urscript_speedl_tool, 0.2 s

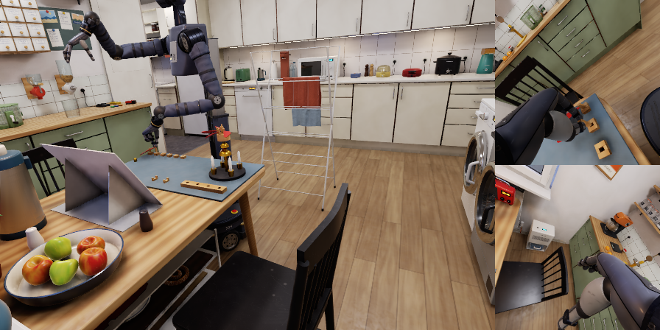R -884 -43 1625, 0 100 0, -85 0 -52, 96, tips 15 -12 123, 21 106 124, 4 106 125, -13 107 122, -28 104 102. L -574 447 1612, 0 100 0, 89 0 -46, 0, tips 15 -39 125, 16 -55 126, 6 -44 65, -10 -41 58, -21 -40 53. Base. Camera 1270, -3 35 93, 100 7 0

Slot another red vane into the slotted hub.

speedl(in_tool([0.000, 0.000, 0.000, 0.00, 0.00, 0.00]), a=5) # right
rq_move(0) # right
set_thumb([0.000, 0.000, 0.000]) # right
set_index([0.000, 0.000, 0.000]) # right
set_middle([0.000, 0.000, 0.000]) # right
set_ring([0.000, 0.000, 0.000]) # right
set_little([0.000, 0.000, 0.000]) # right
speedl(in_tool([-0.054, 0.107, -0.176, 0.00, -0.01, -0.31]), a=5) # left
rq_move(255) # left
set_thumb([0.000, 0.000, 0.000]) # left
set_index([0.000, 0.000, 0.000]) # left
set_middle([0.000, 0.000, -0.008]) # left
set_ring([0.000, 0.000, 0.000]) # left
set_little([0.000, 0.000, 0.000]) # left
set_base([0.000, 0.000, 0.00])
